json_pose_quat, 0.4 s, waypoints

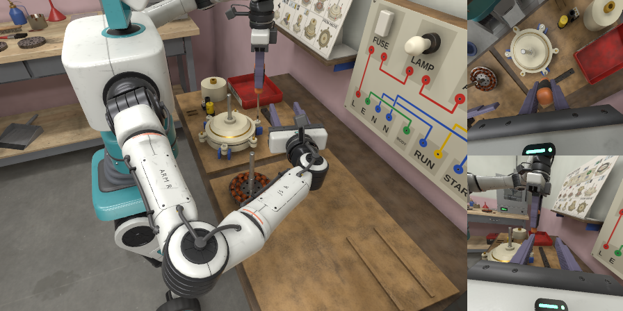R 425 -175 209, 28 96 -6, 96 -28 1, 55. L 425 -10 211, 0 0 -100, 45 89 0, 29. Base. Camera 68 -761 649, 25 70 -67, 94 -35 -2
{"right": {"position": [0.425, -0.175, 0.209], "rotation": [0.407, -0.581, -0.438, -0.552], "gripper": 0.055}, "left": {"position": [0.425, -0.010, 0.211], "rotation": [0.002, 0.231, 0.973, -0.002], "gripper": 0.029}, "base": [0.000, 0.000, 0.000]}

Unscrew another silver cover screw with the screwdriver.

{"left": {"position": [0.425, -0.010, 0.208], "gripper": 0.000}}
